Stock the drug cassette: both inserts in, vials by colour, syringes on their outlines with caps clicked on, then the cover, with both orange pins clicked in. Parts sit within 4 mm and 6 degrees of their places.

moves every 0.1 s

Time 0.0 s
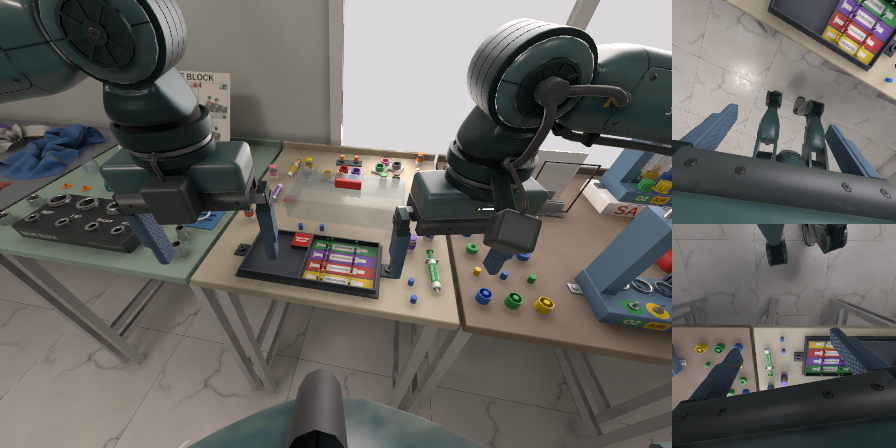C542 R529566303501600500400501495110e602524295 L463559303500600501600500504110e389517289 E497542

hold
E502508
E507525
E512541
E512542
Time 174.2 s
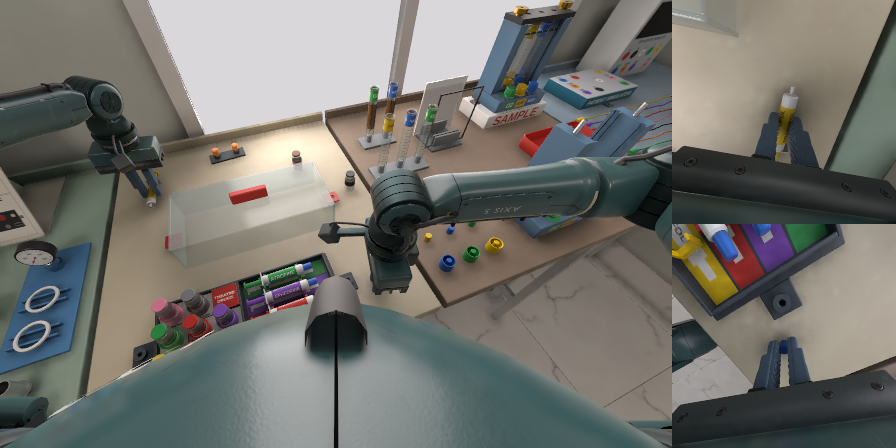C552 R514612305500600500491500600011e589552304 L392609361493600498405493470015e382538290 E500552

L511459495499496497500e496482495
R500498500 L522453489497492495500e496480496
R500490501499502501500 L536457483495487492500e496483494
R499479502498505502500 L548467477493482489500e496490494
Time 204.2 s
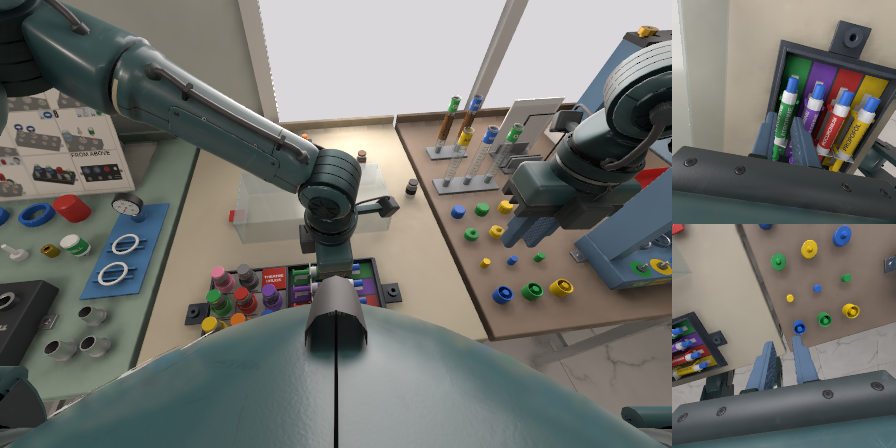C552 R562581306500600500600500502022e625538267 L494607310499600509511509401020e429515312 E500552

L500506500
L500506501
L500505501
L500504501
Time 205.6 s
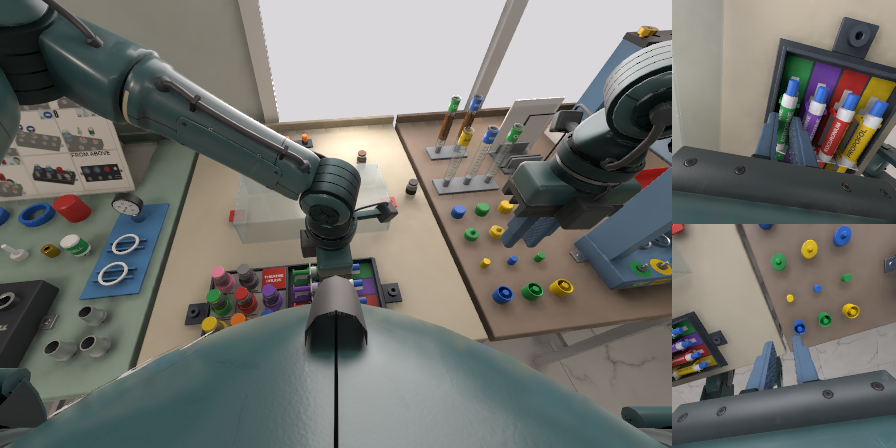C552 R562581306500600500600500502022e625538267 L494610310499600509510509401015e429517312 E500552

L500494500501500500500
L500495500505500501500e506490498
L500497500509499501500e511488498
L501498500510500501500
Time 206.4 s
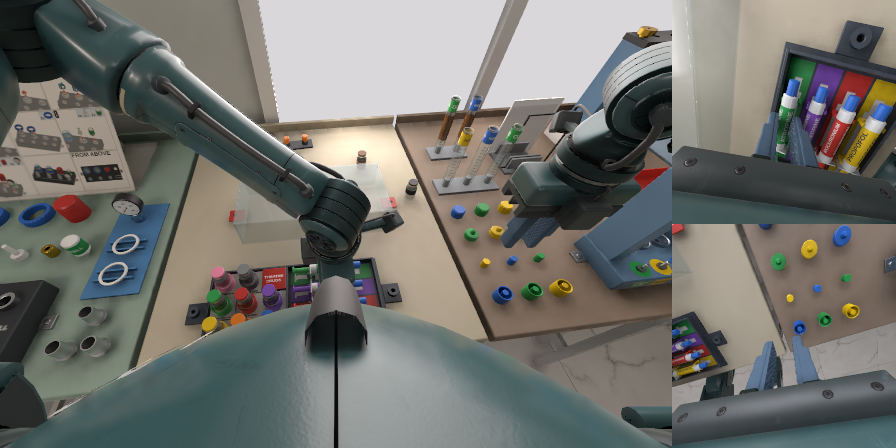C552 R562581306500600500600500502022e625538267 L494608310497597525511525404015e435512311 E500552

hold
L500502501
L500504500
L500505500
L500504500
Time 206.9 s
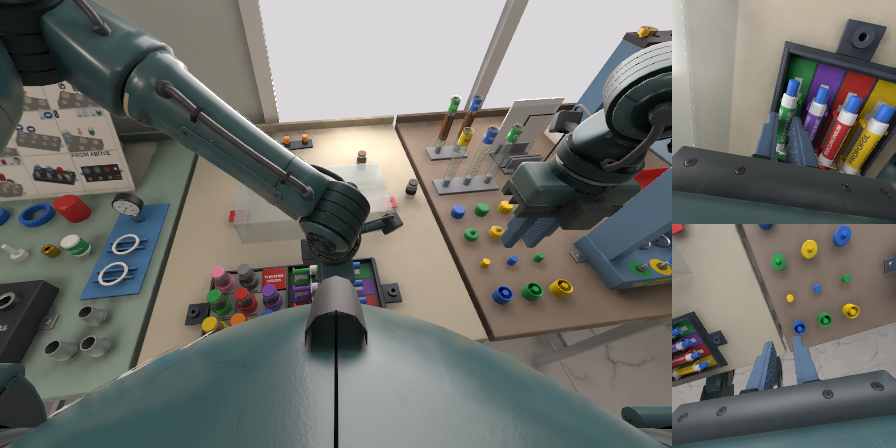C552 R562581306500600500600500502022e625538267 L494609310497597525511525404015e435513312 E500552

L500503500
L499503500
L499503501
hold
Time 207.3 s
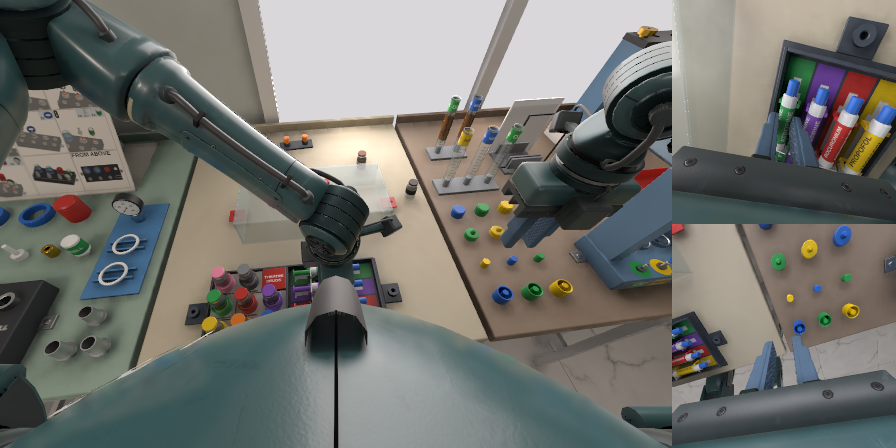C552 R562581306500600500600500502022e625538267 L494610310498597525510525404015e435514312 E500552

hold
L500500501500500500510
L500500501500500500505
hold
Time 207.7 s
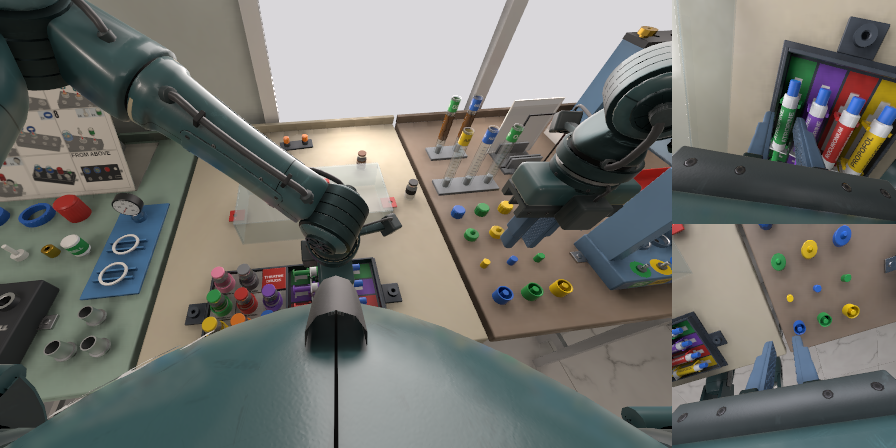C552 R562581306500600500600500502022e625538267 L494610310498597525510525404025e435514312 E500552

hold
hold
hold
hold
hold
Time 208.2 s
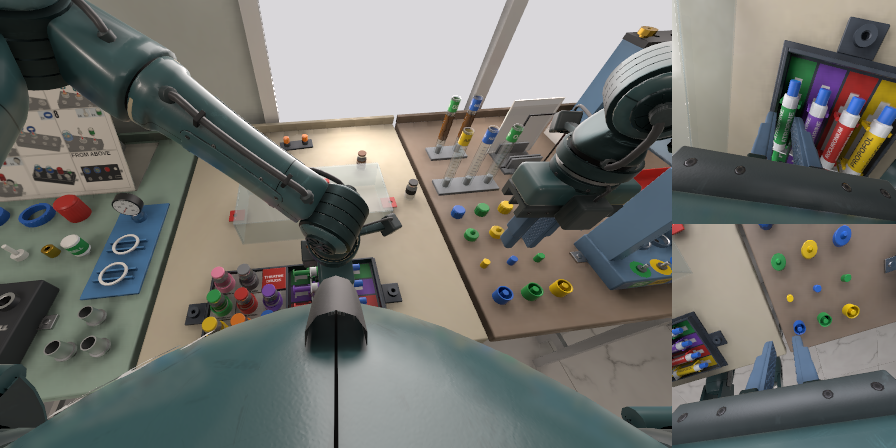C552 R562581306500600500600500502022e625538267 L494610310498597525510525404021e435514312 E500552

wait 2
L500498499
L500494498
L500491497
L501489497
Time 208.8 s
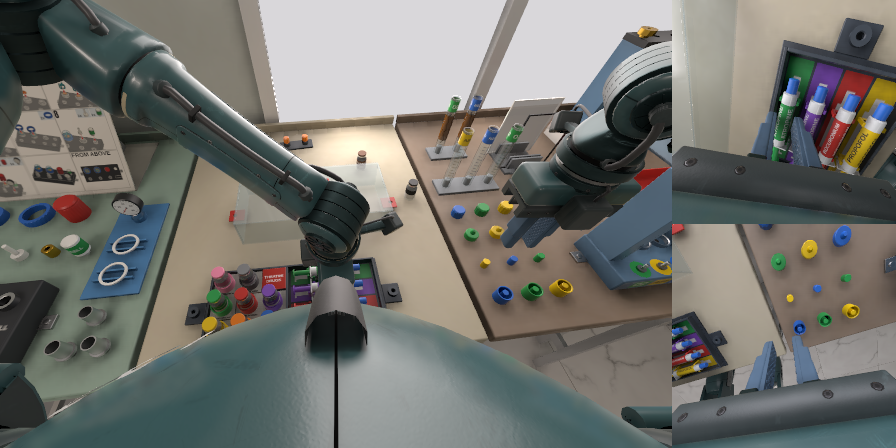C552 R562581306500600500600500502022e625538267 L494608309498597525510525404021e435513311 E500552

L501491495496500500500
L501494492492500500500
L501497489486500498500
L502500486482500498500
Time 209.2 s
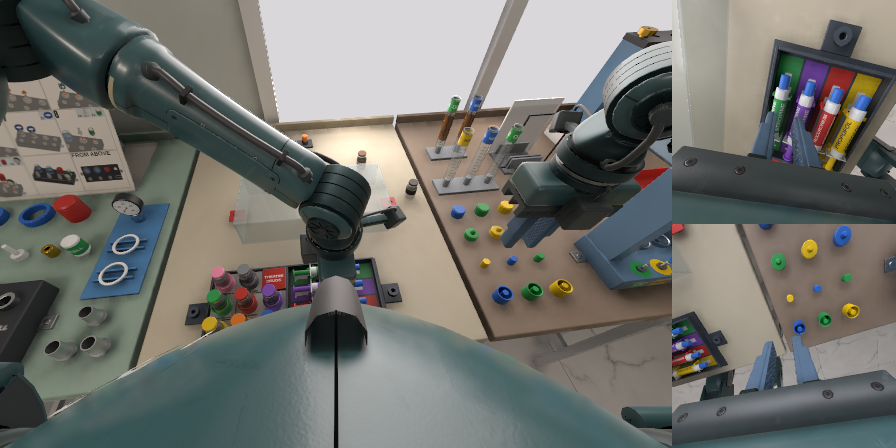C552 R562581306500600500600500502022e625538267 L494605306498599514510514402021e431513311 E500552

L501501487484500498500
L501501490487500499500e493508501
L501500494493500499500
hold
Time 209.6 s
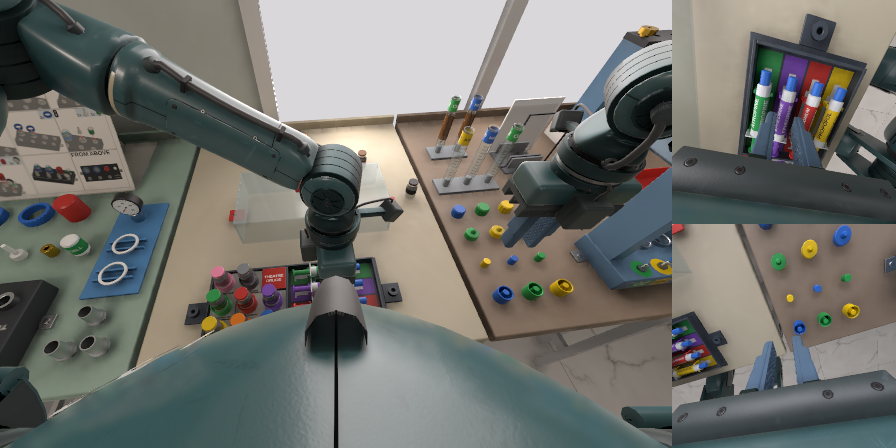C552 R562581306500600500600500502022e625538267 L495605302500600495511495401021e428516312 E500552

hold
L500500501500500500500
hold
hold
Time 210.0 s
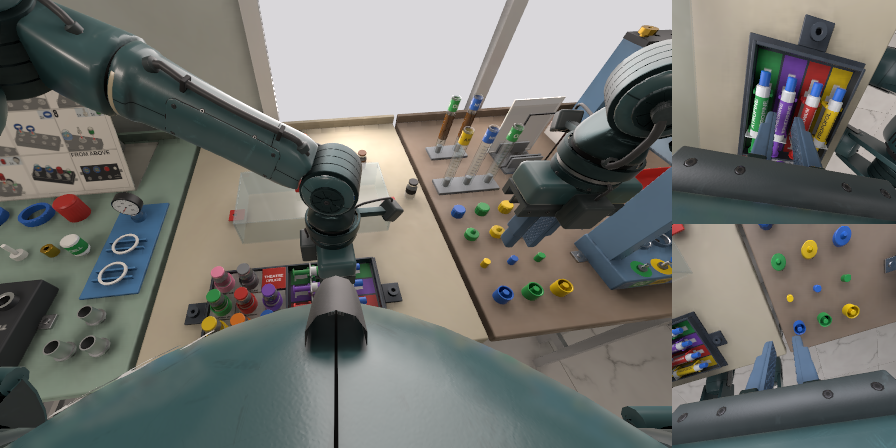C552 R562580306500600500600500502022e625538267 L495605302500600495511495401021e428516312 E500552

L499503500
L499506500
L499507500
L500506500
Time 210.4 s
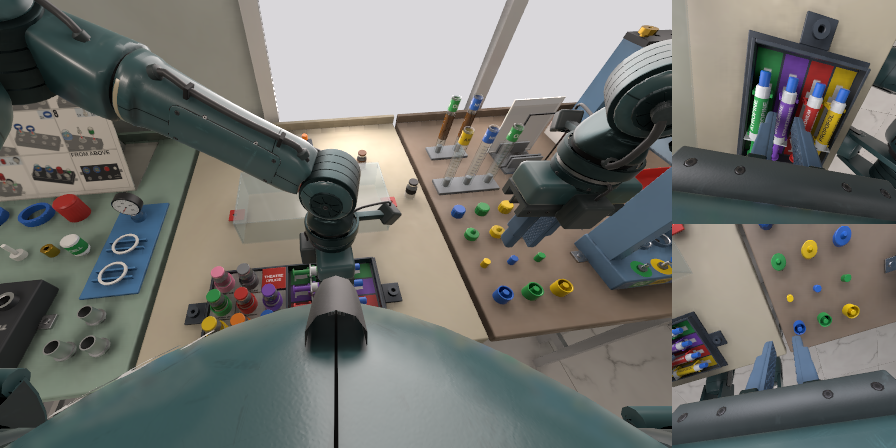C552 R562580306500600500600500502022e625538267 L495607302500600495511495401021e428517312 E500552

L500506500
L500506499
L500505499
L500504500
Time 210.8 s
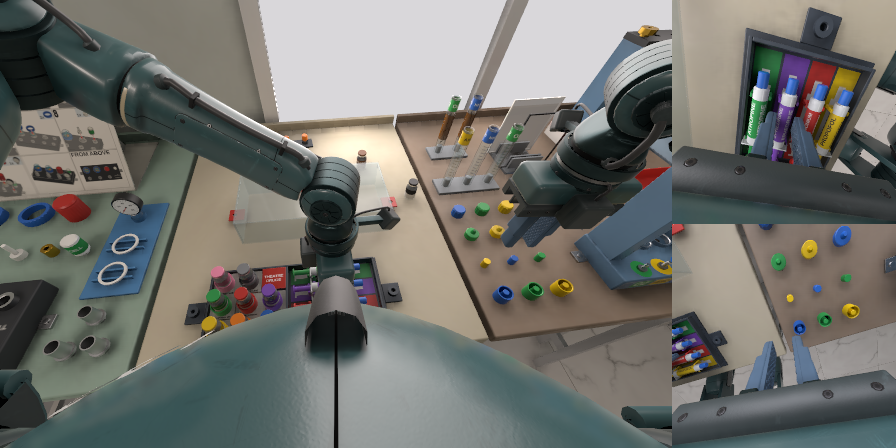C552 R562580306500600500600500502022e625538267 L495609302500600495511495401021e428519312 E500552

L500503500
hold
hold
L500500500500499500480
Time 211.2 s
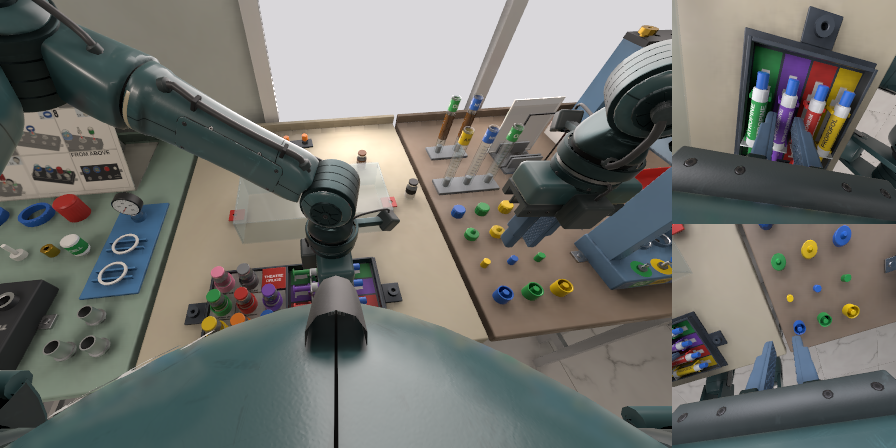C552 R562580306500600500600500502022e625538267 L495610302500600495511495401021e429519313 E500552

hold
L500500500500500500500
hold
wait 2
L500497500
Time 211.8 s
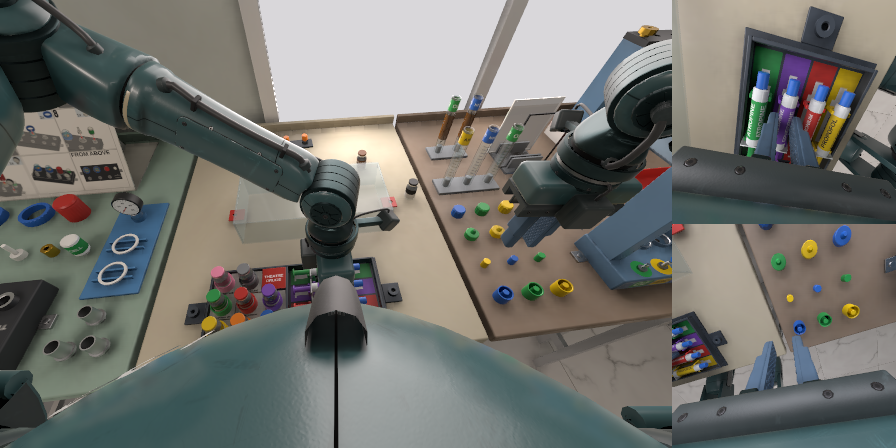C552 R562580306500600500600500502022e625538267 L495610302500600495511495401015e429519313 E500552

L500495500
L500494501502500500500
L500496501504500501500
L501497500506500501500
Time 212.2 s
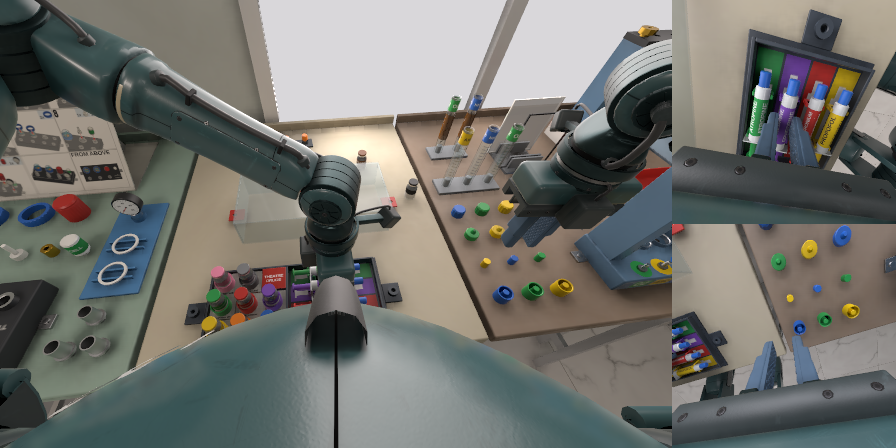C552 R562580306500600500600500502022e625538267 L495608302500600498511498401015e429517312 E500552

L501498500507500501500
L500499500505500500500
hold
hold
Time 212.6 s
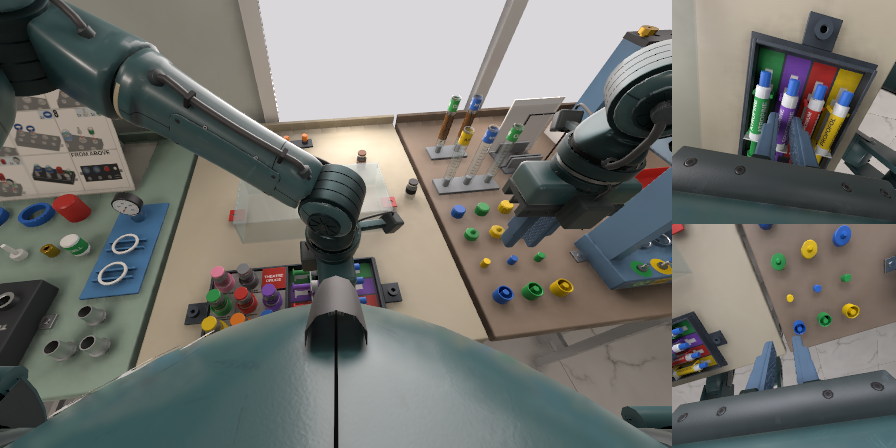C552 R562580306500600500600500502022e625538267 L495607302500600505511505401015e431515312 E500552

hold
L500502500
L500504500
L500504500
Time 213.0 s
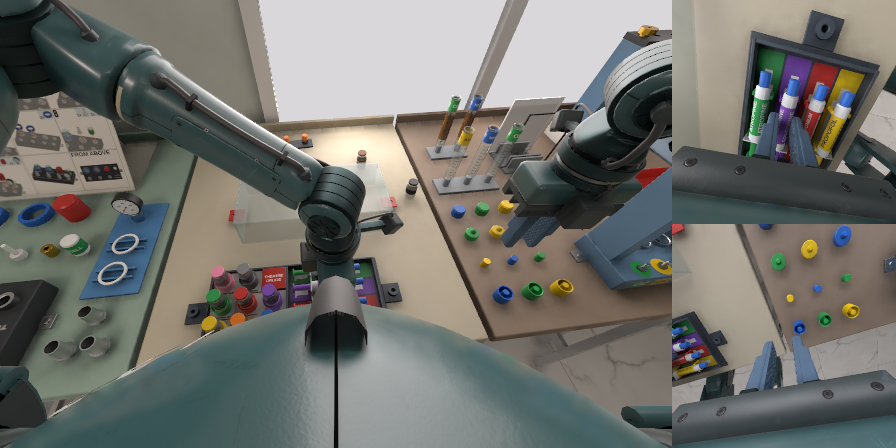C552 R562580306500600500600500502022e625538267 L495608302500600505511505401015e431516312 E500552

L500504500
L500504500
L500503500
hold
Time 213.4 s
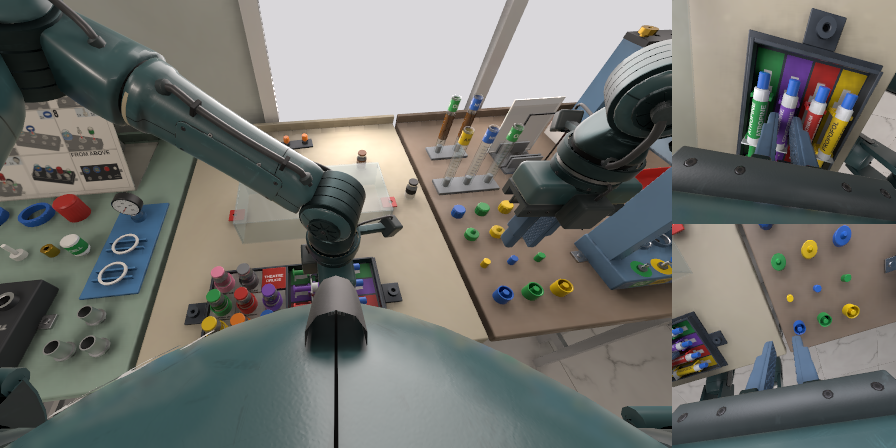C552 R562580306500600500600500502022e625538267 L495610302500600505511505401015e431517312 E500552

hold
hold
L500500500500500500510
L500500500500500500505
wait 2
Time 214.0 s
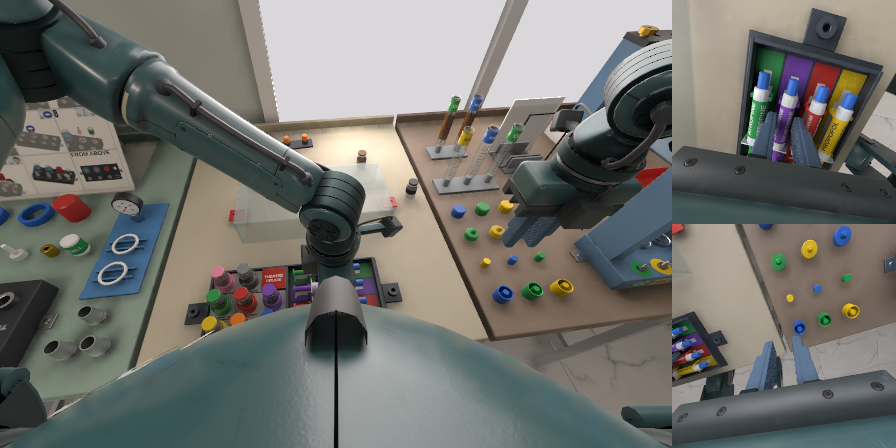C552 R562580306500600500600500502022e625538267 L495610302500600505511505401020e431517312 E500552

hold
hold
L500500501
L500500501500500500480
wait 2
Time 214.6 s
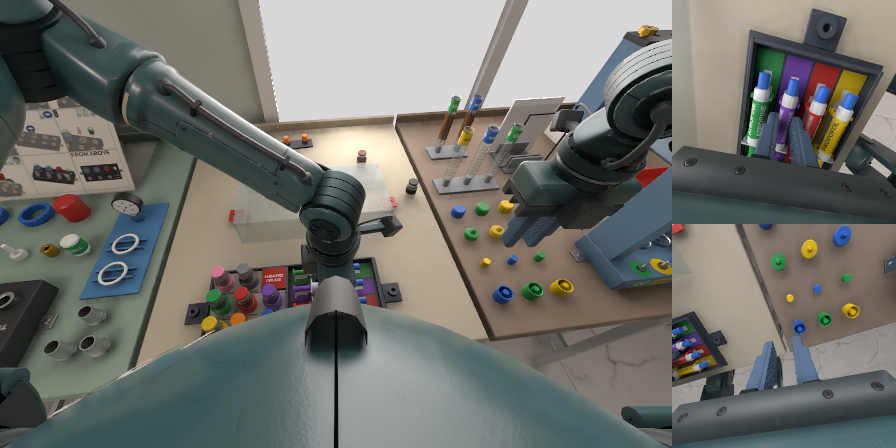C552 R562580306500600500600500502022e625538267 L495610302500600505511505401016e431517312 E500552

hold
hold
L500500501502500501500
L500500501503500501500
L500500501504500501500
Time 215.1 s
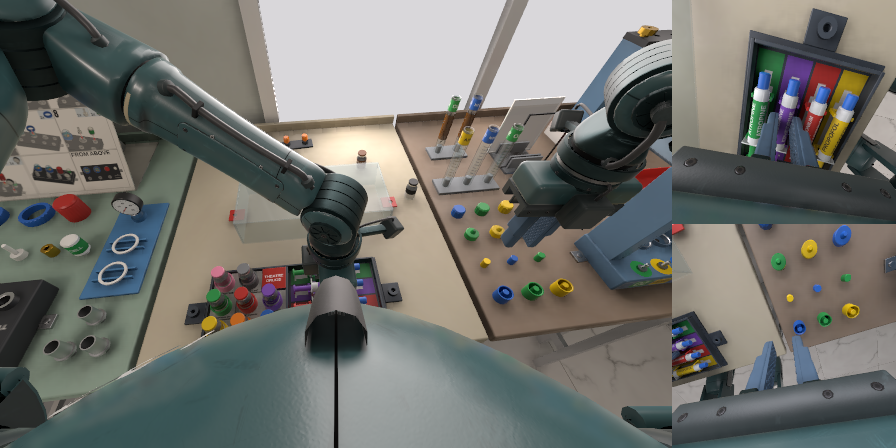C552 R562580306500600500600500502022e625538267 L495610302499600507511507401016e432516312 E500552

L500500501504500500500
hold
hold
L500500501500500500510
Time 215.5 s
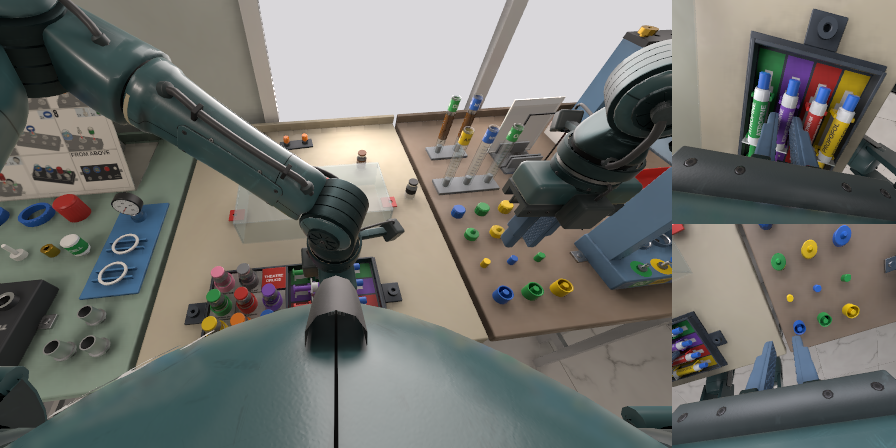C552 R562580306500600500600500502022e625538267 L495610302499600510511510401016e433516312 E500552

L500500501500500500505
hold
hold
L500500499
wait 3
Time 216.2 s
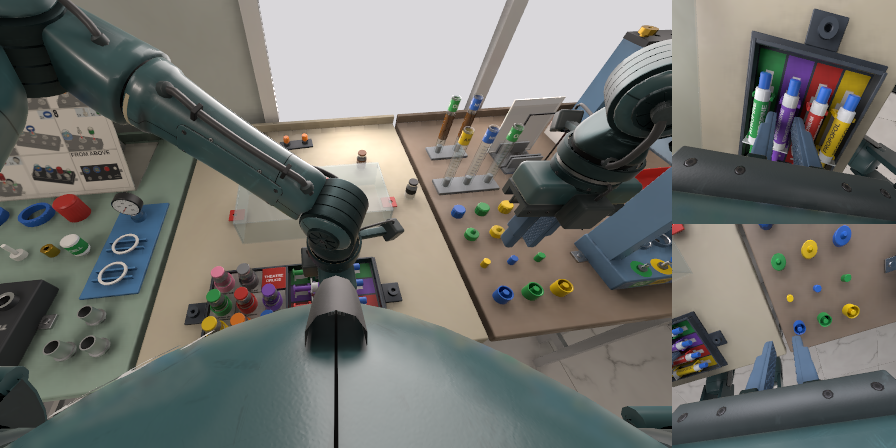C552 R562580306500600500600500502022e625538267 L495610302499600510511510401021e433516312 E500552

L500497500e501495499
L500493499
L500489498
L500488497
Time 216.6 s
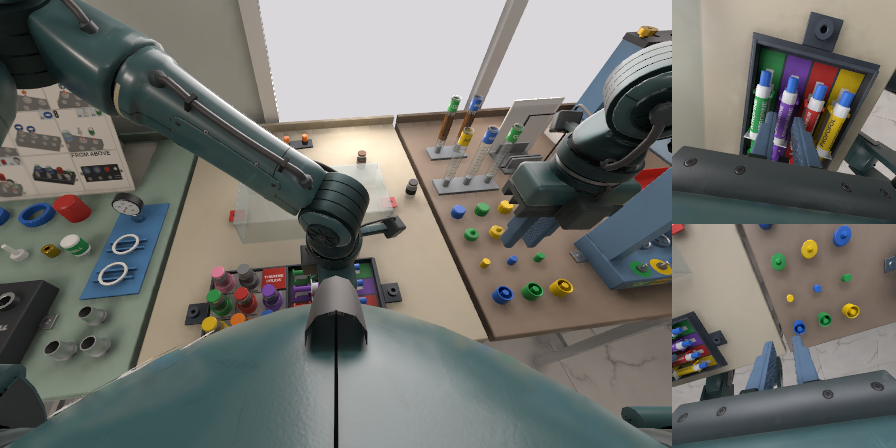C552 R562581306500600500600500502022e625538267 L495607302499599510511510401021e433514312 E500552

L501491492
L502495486498500500500
L503498481497500500500
L503500482497500500500
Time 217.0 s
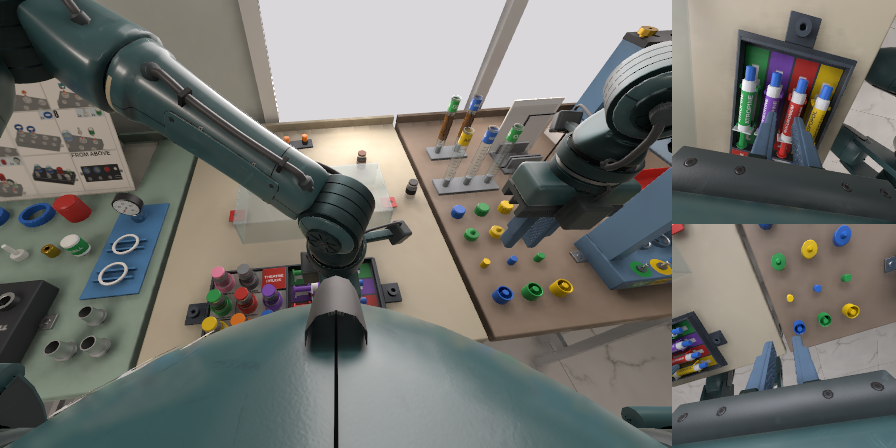C552 R562581306500600500600500502022e625538267 L495605297499600508511508401021e433512311 E500552

L502501488
hold
hold
hold
L499503500
